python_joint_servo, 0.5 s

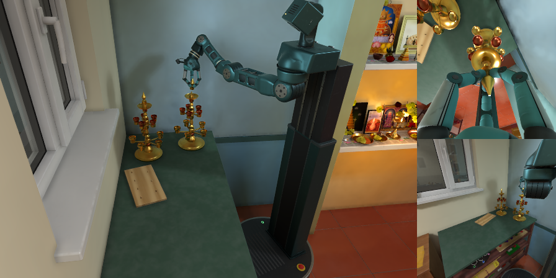R joints 77 80 40 42 -108 115, 286 -563 402, 0 0 -100, -99 -11 0, 11, tips 0 -11 151, 14 8 152, -13 7 152. Torso joints 680. Base. Camera 948 925 1019, -40 -76 -51, -89 45 3
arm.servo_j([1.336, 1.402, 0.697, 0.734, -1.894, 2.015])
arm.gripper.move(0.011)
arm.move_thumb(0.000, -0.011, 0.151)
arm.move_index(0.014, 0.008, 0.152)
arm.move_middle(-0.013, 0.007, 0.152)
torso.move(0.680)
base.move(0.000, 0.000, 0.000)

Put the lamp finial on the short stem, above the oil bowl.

arm.servo_j([1.302, 1.465, 0.523, 0.642, -1.843, 1.970])
arm.gripper.move(0.000)
arm.move_thumb(0.000, -0.005, 0.148)
arm.move_index(0.004, 0.002, 0.146)
arm.move_middle(-0.002, 0.001, 0.146)
